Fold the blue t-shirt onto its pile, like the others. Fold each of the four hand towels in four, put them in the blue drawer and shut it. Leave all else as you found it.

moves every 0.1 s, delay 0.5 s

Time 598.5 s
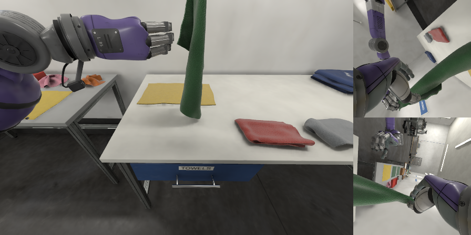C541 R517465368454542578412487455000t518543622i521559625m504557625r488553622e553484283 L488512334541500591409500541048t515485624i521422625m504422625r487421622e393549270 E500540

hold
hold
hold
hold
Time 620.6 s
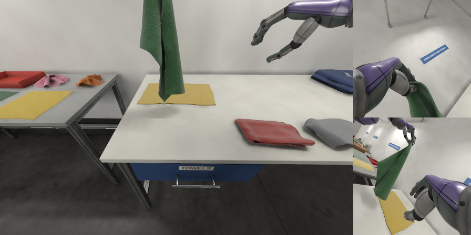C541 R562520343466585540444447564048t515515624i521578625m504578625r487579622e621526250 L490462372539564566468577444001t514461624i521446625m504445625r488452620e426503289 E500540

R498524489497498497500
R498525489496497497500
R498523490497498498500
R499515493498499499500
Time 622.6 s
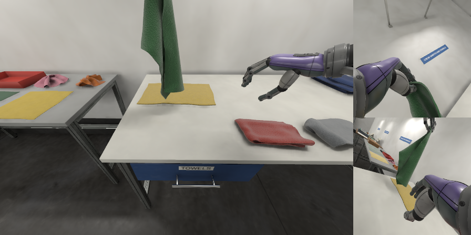C541 R560543333470591530437458565048t515515624i521578626m504578625r487579622e624531242 L490462372539564566468577444001t514461624i521446625m504445625r488452620e426503289 E500540

hold
hold
hold
hold
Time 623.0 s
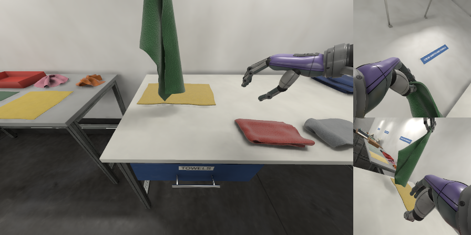C541 R560543333470591530437458565048t515515624i521578626m504578625r487579622e624531242 L490462372539564566468577444001t514461624i521446625m504445625r488452620e426503289 E500540

hold
hold
hold
hold
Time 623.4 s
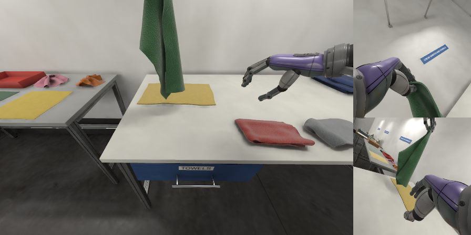C541 R560543333470591530437458565048t515515624i521578625m504578625r487579622e624531242 L490462372539564566468577444001t514461624i521446625m504445625r488452620e426503289 E500540

hold
hold
hold
hold
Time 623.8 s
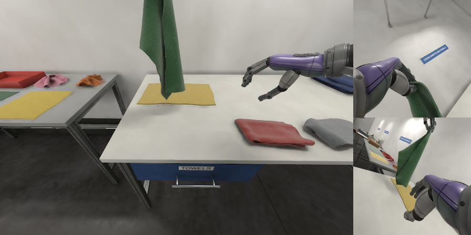C541 R560543333470591530437458565048t515515624i521578625m504578625r487579622e624531242 L490462372539564566468577444001t514461624i521446625m504445625r488452620e426503289 E500540

hold
hold
hold
hold
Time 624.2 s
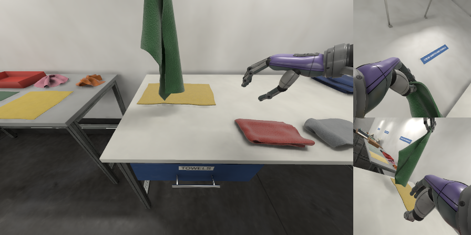C541 R560543333470591530437458565048t515515624i521578625m504578625r487579622e624531242 L490462372539564566468577444001t514461624i521446625m504445625r488452620e426503289 E500540

hold
hold
hold
hold
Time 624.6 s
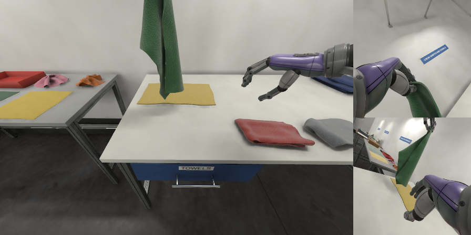C541 R560543333470591530437458565048t515515624i521578625m504578625r487579622e624531242 L490462372539564566468577444001t514461624i521446625m504445625r488452620e426503289 E500540

hold
hold
hold
hold
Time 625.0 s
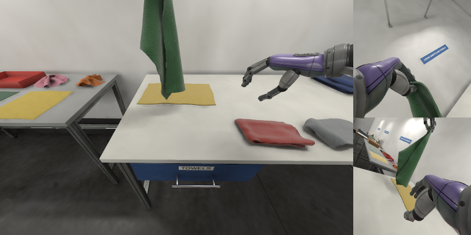C541 R560543333470591530437458565048t515515624i521578626m504578625r487579622e624531242 L490462372539564566468577444001t514461624i521446625m504445625r488452620e426503289 E500540

hold
hold
hold
hold
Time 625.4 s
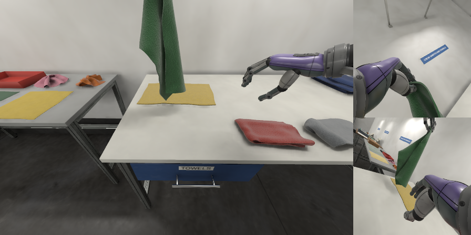C541 R560543333470591530437458565048t515515624i521578625m504578625r487579622e624531242 L490462372539564566468577444001t514461624i521446625m504445625r488452620e426503289 E500540

hold
hold
hold
hold
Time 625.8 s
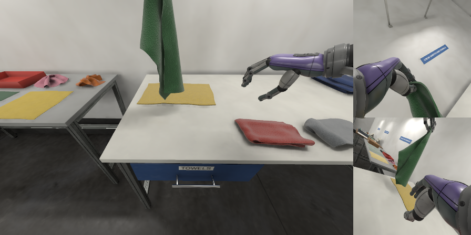C541 R560543333470591530437458565048t515515624i521578626m504578625r487579622e624531242 L490462372539564566468577444001t514461624i521446625m504445625r488452620e426503289 E500540

hold
hold
hold
hold
